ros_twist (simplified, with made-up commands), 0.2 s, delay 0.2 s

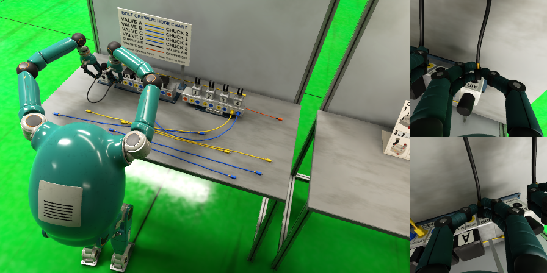R 606 56 106, 13 15 -98, 30 94 18, 5, tips 0 -9 145, 12 12 146, -12 15 147. L 625 177 102, 6 -20 -98, -3 98 -21, 7, tips 0 11 143, 12 -12 145, -12 -13 146. Base. Camera -825 -589 1293, 69 5 -73, 16 -98 8

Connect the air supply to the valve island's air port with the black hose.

right_twist: {linear: {x: 0.015, y: 0.000, z: -0.058}, angular: {x: 0.03, y: -0.07, z: 0.42}}
right_gripper: {position: 0.000}
right_thumb: {thumb_x: 0.000, thumb_y: 0.000, thumb_z: 0.000}
right_index: {index_x: 0.000, index_y: 0.000, index_z: 0.000}
right_middle: {middle_x: 0.000, middle_y: 0.000, middle_z: 0.000}
left_twist: {linear: {x: 0.012, y: -0.006, z: -0.059}, angular: {x: -0.06, y: -0.06, z: -0.37}}
left_gripper: {position: 0.000}
left_thumb: {thumb_x: 0.000, thumb_y: 0.000, thumb_z: 0.000}
left_index: {index_x: 0.000, index_y: 0.000, index_z: 0.000}
left_middle: {middle_x: 0.000, middle_y: 0.000, middle_z: 0.000}
cmd_vel: {linear: {x: 0.000, y: 0.000}, angular: {z: 0.00}}
